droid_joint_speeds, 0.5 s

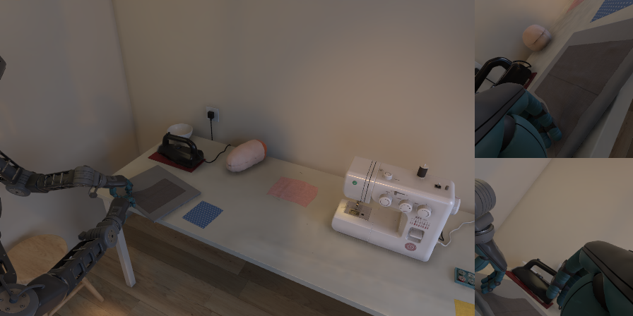R joints 10 81 -41 130 -134 -6 -164, 441 -165 885, 43 52 -74, 48 56 68, 28, tips 15 26 124, 21 68 125, 4 68 125, -13 68 122. L joints 15 18 -45 114 -16 -83 39, 501 86 764, 19 20 -96, -98 8 -18, 28, tips 15 -26 124, 21 -68 125, 4 -68 125, -12 -68 121. Torso joints 265. Base. Camera 233 -1182 1735, 49 68 -54, 82 -58 0

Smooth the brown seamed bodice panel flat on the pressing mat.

[0.00, 0.00, 0.00, 0.00, 0.00, 0.00, 0.00, 0.71, 0.000, 0.000, 0.000, 0.000, 0.000, 0.000, 0.000, 0.000, 0.000, 0.000, 0.000, 0.000, 0.06, -0.04, 0.04, 0.11, 0.04, -0.16, -0.09, 0.71, 0.000, 0.000, 0.000, 0.000, 0.000, 0.000, 0.000, 0.000, 0.000, 0.000, 0.000, 0.000, 0.000, 0.000, 0.000, 0.000]
